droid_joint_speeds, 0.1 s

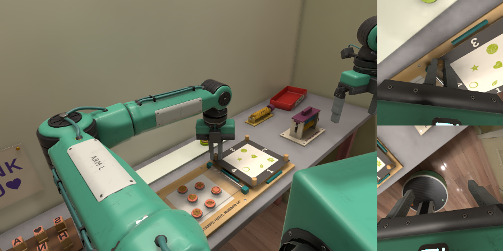R joints 106 61 -88 122 -75 99 -117, 465 -275 177, 0 0 -100, 0 -100 0, 110. L joints 92 29 -94 98 91 -87 49, 582 84 43, 0 0 -100, -35 -94 0, 13. Torso joints 504. Camera 2 282 518, 84 -17 -51, -24 -97 -7

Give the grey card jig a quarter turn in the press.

[0.00, 0.00, 0.00, -0.01, 0.00, 0.00, -0.01, 0.00, 0.03, -0.11, 0.05, -0.21, 0.04, -0.07, -0.63, 0.92, 0.000]
